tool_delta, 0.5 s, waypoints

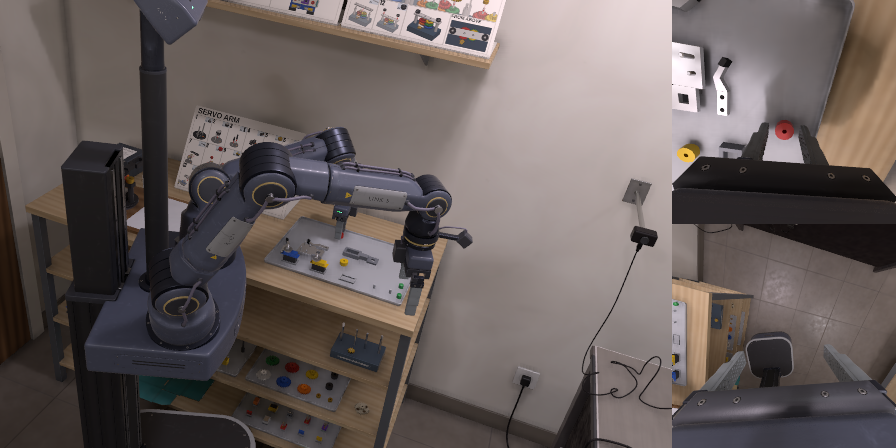R 248 776 1031, 0 100 0, 1 0 -100, 110. L 155 1107 1755, -1 100 0, 27 0 96, 42. Base. Camera 1136, 7 52 85, 99 -13 0

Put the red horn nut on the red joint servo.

R500500500500500500500 L500500501500500500472 B500500499
